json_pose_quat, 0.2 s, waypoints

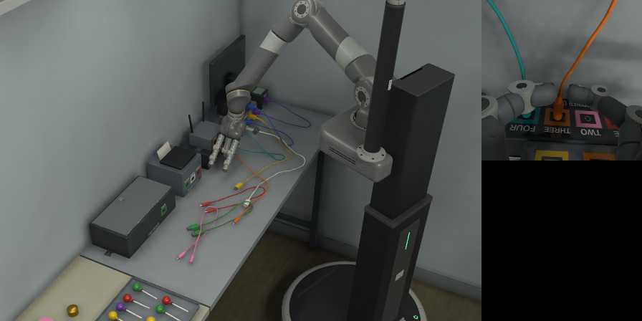R 583 172 40, 9 4 -99, -42 91 0, 10, tips 0 -18 157, 30 125 157, 0 15 160, -30 125 157. Base. Camera -971 1521 1523, 60 -54 -60, -66 -75 1
{"arm": {"position": [0.583, 0.172, 0.040], "rotation": [0.050, -0.212, 0.976, 0.011], "gripper": 0.010, "thumb": [0.000, -0.018, 0.157], "index": [0.030, 0.125, 0.157], "middle": [0.000, 0.015, 0.160], "ring": [-0.030, 0.125, 0.157]}, "base": [0.000, 0.000, 0.000]}

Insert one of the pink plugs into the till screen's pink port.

{"arm": {"position": [0.582, 0.172, 0.041], "thumb": [0.000, -0.018, 0.158], "ring": [-0.030, 0.124, 0.157]}}
